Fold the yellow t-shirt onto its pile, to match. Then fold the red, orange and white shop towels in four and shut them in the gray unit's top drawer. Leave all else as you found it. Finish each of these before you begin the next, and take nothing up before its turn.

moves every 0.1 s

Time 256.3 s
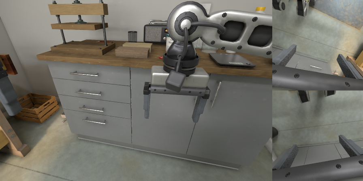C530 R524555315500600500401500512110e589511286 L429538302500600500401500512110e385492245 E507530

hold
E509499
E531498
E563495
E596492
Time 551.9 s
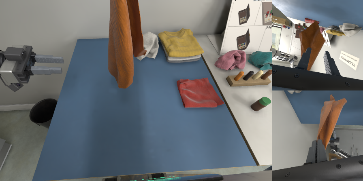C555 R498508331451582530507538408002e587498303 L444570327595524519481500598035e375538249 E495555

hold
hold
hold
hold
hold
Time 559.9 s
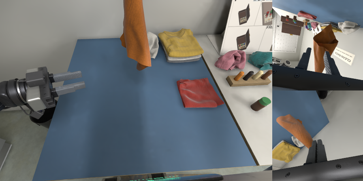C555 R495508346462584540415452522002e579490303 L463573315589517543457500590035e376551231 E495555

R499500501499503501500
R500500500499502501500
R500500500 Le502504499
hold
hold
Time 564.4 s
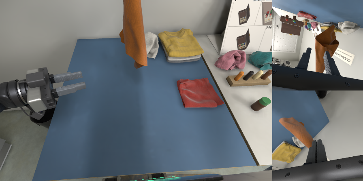C555 R495508346463584540417451525002e578490303 L463573315588517543456500590035e377552230 E495555

hold
hold
hold
hold
hold
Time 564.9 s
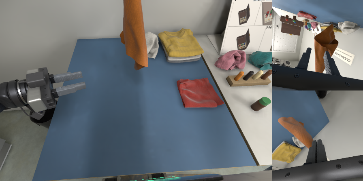C555 R495508346463584540417451525002e578490303 L463573315588517543456500590035e377552230 E495555

hold
hold
hold
hold
hold
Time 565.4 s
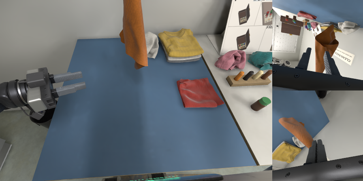C555 R495508346463584540417451525002e578490303 L463573315588517543456500590035e377552230 E495555

hold
hold
hold
hold
hold
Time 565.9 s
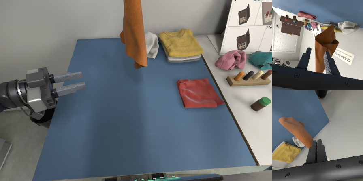C555 R495508346463584540417451525002e578490303 L463573315588517543456500590035e377552230 E495555

hold
hold
hold
hold
hold
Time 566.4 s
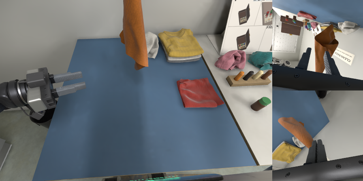C555 R495508346463584540417451525002e578490303 L463573315588517543456500590035e377552230 E495555

hold
hold
hold
hold
hold
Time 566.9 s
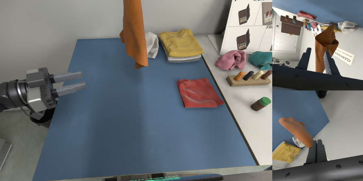C555 R495508346463584540417451525002e578490303 L463573315588517543456500590035e377552230 E495555

hold
hold
hold
L500500501500500500497
R500500500501499499500 L500499502500501500500
R500500500502497498500 L501498505500502500500
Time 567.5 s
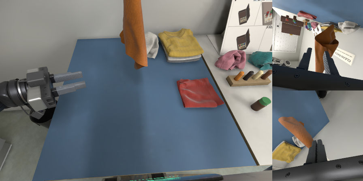C555 R495508346463584540416452524002e578490303 L463573315589517543457500590032e377552230 E495555

R500500499502495498500 L501498507500503500500
R500500499502494497500 L501498509500503499500
R500500499503493497500 L501496511500504499500
R500500499504492496500 L502495513500505500500
R500500499504490496500 L502495514500505500500
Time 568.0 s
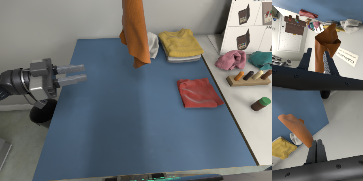C555 R495508345463584540411456510002e579490303 L464571321592517536464500593032e379556237 E495555

R500500498504489495500 L502495516500506499500
R500500498505489495500e501497498 L502495517500506499500
R500500498506489494500 L502494517500506499500
R501499498505488494500 L502494517501507500500
R501500499505488494500 L502495517500507500500
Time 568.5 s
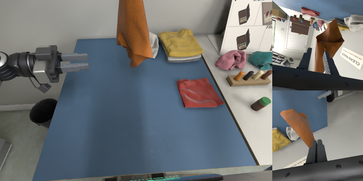C555 R495508344463584540407465487002e579489303 L465568330596515524475500597032e384561248 E495555

R500501499505489495500 L502495517500506499500
R500500499505490495500 L502495516500505499500
R500499498504490495500 L501495515500505500500
R500500498504491496500 L501495514500505500500e508497520
R500500499504492496500 L501496512501505500500
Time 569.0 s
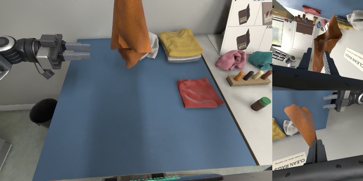C555 R495508344463584540409475468002e579490303 L466565338598514515485500599032e390563260 E495555

R500500499503493497500 L501496510501504500500
R500500499502494498500 L501497508500503500500
R500500499501496498500 L501498505
R500500500501498499500 L501499503
L500500502500500499500
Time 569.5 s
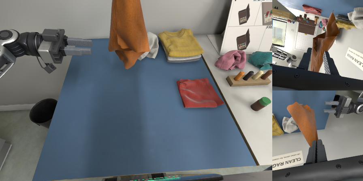C555 R495508343463584540411479460002e579490303 L466564341598514511489500599032e393562266 E495555

R500500500
L500500500500500500500
hold
hold
hold
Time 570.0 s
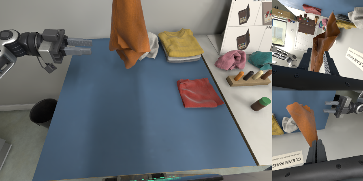C555 R495508343463584540411479460002e579491303 L466564341598514511489500599032e393563266 E495555

hold
hold
L512497498500496500497
L525493496500492500500
L532491495500491500497
L530492496500491500500
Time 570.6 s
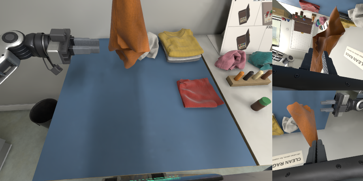C555 R495508343463584540411479460002e579491303 L475562340597514519480500598026e392564264 E495555

L525496499
L520500502500498500500e504500507
L517502504
L516503504
L516503504
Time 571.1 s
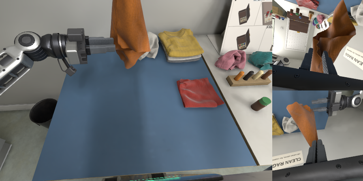C555 R495508343463584540411479460002e579490303 L486561341596514524476500597026e395564267 E495555

L517503504
L517503504
L516502504
L510501503
hold
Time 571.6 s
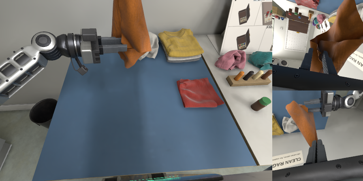C555 R495508343463584540411479460002e579490303 L494563343596514524476500597026e400566271 E495555

hold
hold
hold
hold
hold
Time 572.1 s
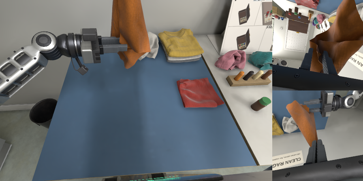C555 R495508343463584540411479460002e579490303 L494563343596514524476500597026e400566271 E495555

L500500500500500500492
hold
hold
hold
L500500500500500500491
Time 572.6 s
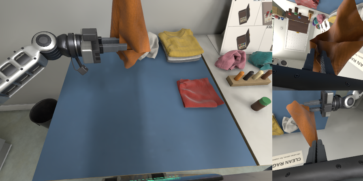C555 R495508343463584540411479460002e579490303 L494563343596514524476500597018e400566271 E495555

hold
L500500500500500500503
hold
L500500500500500500495
L500500500500500500495
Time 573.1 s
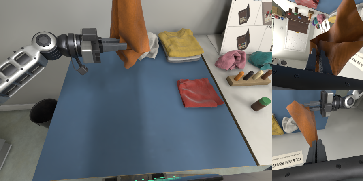C555 R495508343463584540411479460002e579490303 L494563343596514524476500597009e400566271 E495555

hold
hold
hold
hold
hold
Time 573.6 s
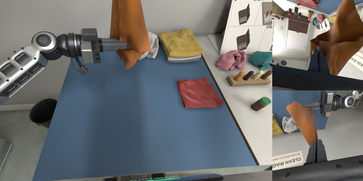C555 R495508343463584540411479460002e579490303 L494563343596514524476500597002e400566271 E495555

hold
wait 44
R501504502499501499500 L499495491498498506500
R503508505497502499500 L497491482496495512500
R504510506496502499500 L495488478495494515500e471457500
R504510506496503499500 L495489478495494515500
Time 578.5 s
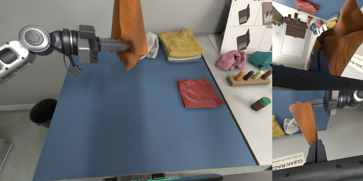C555 R496511345464585538410479463002e579492304 L493559337592528528470501595002e392555271 E495555

R504510507496503499500 L495488479495494515500
R503510506497503499500 L496489479494494515500
R504510505497502499500 L500490481493492514500
R504510504497502499500 L504491484493491512500
R505511504497502499500 L506491485493491511500
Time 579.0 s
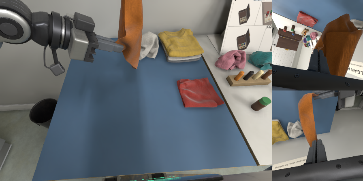C555 R498516348468588534408478468002e578494305 L492554326577554535458501591002e387539274 E495555

R505511503497502499500 L506491485492491511500
R505510503496502499500 L506491484492490511500
R504510503496502499500e501501500 L507491484493490511500
R504511503497503499500 L506490484493491511500
R504510503497503499500 L506490484492491511500
